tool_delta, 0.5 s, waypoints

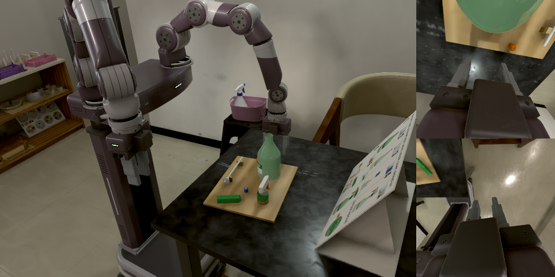R -201 437 627, 0 100 0, -40 0 -92, 28. L 190 688 1085, -5 100 -7, -90 -1 44, 62. Base. Camera 1488, -5 49 87, 100 10 0

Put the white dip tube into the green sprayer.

R500500500500500500500 L514502537501490501500 B500500500
